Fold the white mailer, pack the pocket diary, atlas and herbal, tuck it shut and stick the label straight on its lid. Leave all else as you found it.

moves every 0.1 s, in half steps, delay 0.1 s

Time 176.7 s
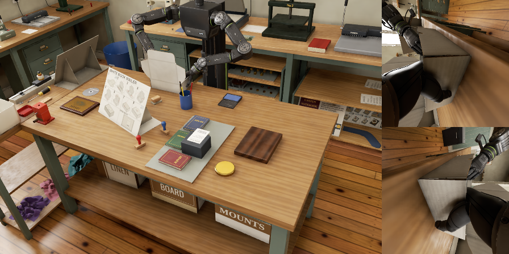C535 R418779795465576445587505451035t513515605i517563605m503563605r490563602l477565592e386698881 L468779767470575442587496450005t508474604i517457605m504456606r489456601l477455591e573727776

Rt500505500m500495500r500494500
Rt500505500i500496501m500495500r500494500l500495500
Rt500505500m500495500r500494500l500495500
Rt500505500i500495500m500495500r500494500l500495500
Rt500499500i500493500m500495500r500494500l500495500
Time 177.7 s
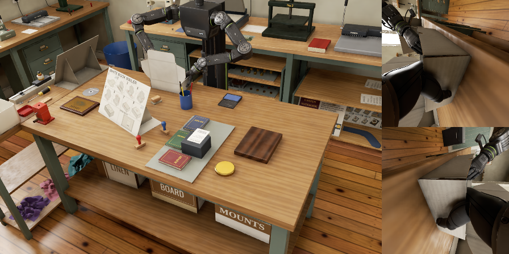C535 R418779795465576445587505451013t513522605i517547606m503547606r490544602l477550592e386698881 L468779767470575442587496450005t508474604i517457605m504456606r489456601l477455591e573727776

Rt500506499i500497498m500500499r500497500l500493500
Rt501512497i500496497m500500498
Rt501518495i500494497m500499498
Ri500494497r500497499
Rt501516495i499493497m500497499r501496498l500499500
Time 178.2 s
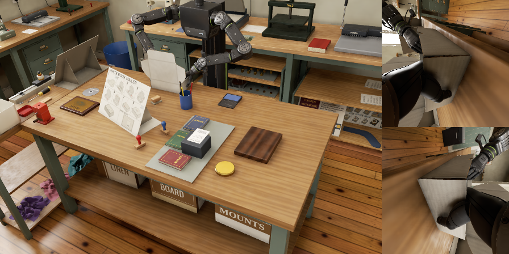C535 R418779795464576446587505451005t513525604i518543605m503544604r489542603l477542592e386698881 L468779767470575442587496450005t508474604i517457605m504456606r489456601l477455591e573727776

Ri499492497l500499500
hold
hold
hold
Ri499493497
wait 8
R502482499500500500500t502523491i500490496m501495498r501495497 L503488497497500505500t499480492i499512494m500503499r501501500
R502458501t503527488i500488494m501494497 L504462499t500476489i499514492m500505498
R503426505500502500500t503529488i499486494m501492497r501494497l501498499 L502430501t500473489i499518492m500507498
R504402515500504500500r500495497 L503404512497504505500t501474489i500519491m500508498r500502499
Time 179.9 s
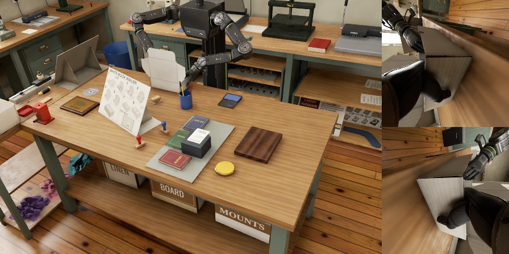C535 R418774795465576446587506451004t514526604i521542605m504542604r490541602l477541592e385693881 L468775767469575441587497451004t507473603i517457605m503456606r490455601l477455591e574725775

R507404552500512500500t501529487r500496498 L499404535499512502500i498518492m500508497
R512418586500518500500i496486493 L496418557498520501500i498516492
R513444604500522500500m499493496r501495498e483482600 L491446568498524501500
R512464600500522500500e484516604 L491468567498522501500
R509480572500516500500e491526575 L494484547498516501500
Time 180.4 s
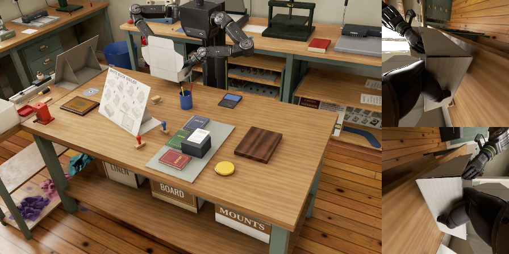C535 R420760809459576450581506442003t513526604i519542605m503542604r490541602l477541592e383683895 L467760776462574444581498442004t507473603i517457605m502457607r490456601l477455591e574720773

Re495516543 L496494526t500473488i499517491
hold
R502500506
hold
Rm502492495r501494497l502499500
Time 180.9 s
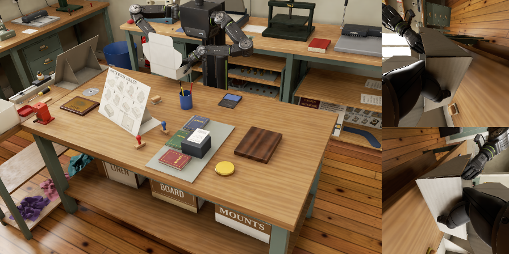C535 R420759814457576451579506439003t513526604i519542605m502542604r490541602l477541592e383686901 L466760779460574446579498439004t506473603i517457605m502457607r490456601l477455591e574720773

hold
Lt500474489m502508496r500501500 B500502500
B500506500
B500510501
B499514501
